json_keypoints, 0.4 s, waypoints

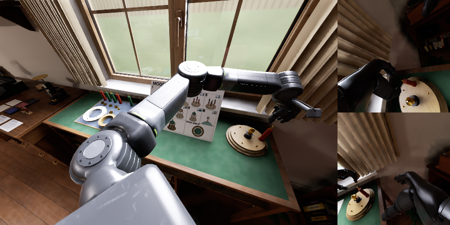R 629 -198 198, 1 80 -60, 100 -4 -4, 96, tips 15 -12 123, 21 106 124, 4 106 125, -13 107 122, -28 104 102. L 659 70 188, 6 10 -99, -89 45 -1, 38, tips 15 -20 124, 24 -74 126, 6 -74 125, -10 -40 66, -21 -39 59. Base. Head 54 41. Camera 74 66 586, 41 61 -68, 80 -59 -5
{"right": {"points": [627.8, -294.8, 269.2, 570.7, -196.2, 200.2, 686.5, -200.8, 195.2], "thumb": [15.0, -12.0, 123.1], "index": [21.1, 105.6, 124.2], "middle": [4.0, 106.2, 125.3], "ring": [-12.5, 106.7, 121.6], "little": [-28.1, 104.4, 102.2]}, "left": {"points": [651.9, 57.9, 307.1, 633.2, 82.9, 187.7, 685.3, 56.7, 188.3], "thumb": [14.9, -20.4, 124.4], "index": [24.2, -73.6, 125.8], "middle": [6.0, -73.8, 125.3], "ring": [-9.6, -39.9, 65.9], "little": [-20.9, -39.0, 59.4]}, "base": [0.0, 0.0, 0.000], "head": [0.938, 0.714]}

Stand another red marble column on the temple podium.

{"right": {"points": [627.9, -293.2, 270.5, 570.5, -195.4, 200.5, 686.3, -199.8, 195.5]}, "left": {"points": [589.5, 126.5, 344.8, 571.0, 152.3, 225.4, 623.7, 125.9, 226.1], "thumb": [15.0, -19.9, 124.4], "index": [24.2, -73.9, 125.8], "middle": [6.0, -74.1, 125.3], "little": [-20.7, -38.9, 59.5]}, "base": [0.1, -0.1, 0.000]}
